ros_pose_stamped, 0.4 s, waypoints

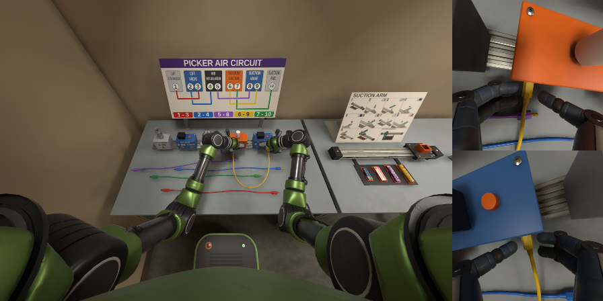R 614 -244 35, 32 11 -94, -13 -98 -16, 28, tips 0 -23 130, 12 21 131, -12 22 131. L 611 -41 37, 34 -14 -93, 7 -98 17, 27, tips 0 23 129, 12 -21 131, -12 -21 131. Base. Head 0 56. Camera 106 -1 773, 56 0 -83, 0 -100 0
right_pose: {position: {x: 0.6136, y: -0.2439, z: 0.0351}, orientation: {x: -0.982, y: 0.079, z: -0.158, w: 0.071}}
right_gripper: {position: 0.0276}
right_thumb: {thumb_x: 0.0000, thumb_y: -0.0232, thumb_z: 0.1299}
right_index: {index_x: 0.0115, index_y: 0.0213, index_z: 0.1306}
right_middle: {middle_x: -0.0115, middle_y: 0.0217, middle_z: 0.1307}
left_pose: {position: {x: 0.6107, y: -0.0406, z: 0.0375}, orientation: {x: 0.981, y: 0.050, z: 0.172, w: 0.078}}
left_gripper: {position: 0.0274}
left_thumb: {thumb_x: 0.0000, thumb_y: 0.0231, thumb_z: 0.1292}
left_index: {index_x: 0.0115, index_y: -0.0213, index_z: 0.1308}
left_middle: {middle_x: -0.0115, middle_y: -0.0215, middle_z: 0.1305}
base: {forward: 0.0000, left: 0.0000, turn_left: 0.000}
head: {pan: 0.000, tilt: 0.971}

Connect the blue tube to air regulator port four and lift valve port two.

right_pose: {position: {x: 0.5786, y: -0.2510, z: 0.0869}, orientation: {x: -0.970, y: 0.181, z: -0.159, w: 0.035}}
right_gripper: {position: 0.0275}
right_thumb: {thumb_x: 0.0000, thumb_y: -0.0229, thumb_z: 0.1298}
right_index: {index_x: 0.0115, index_y: 0.0213, index_z: 0.1305}
right_middle: {middle_x: -0.0115, middle_y: 0.0216, middle_z: 0.1307}
left_pose: {position: {x: 0.5762, y: 0.0045, z: 0.0865}, orientation: {x: 0.974, y: 0.147, z: 0.169, w: 0.042}}
left_thumb: {thumb_x: 0.0000, thumb_y: 0.0229, thumb_z: 0.1290}
left_index: {index_x: 0.0115, index_y: -0.0219, index_z: 0.1306}
left_middle: {middle_x: -0.0115, middle_y: -0.0211, middle_z: 0.1304}
base: {forward: 0.0001, left: 0.0000, turn_left: 0.000}
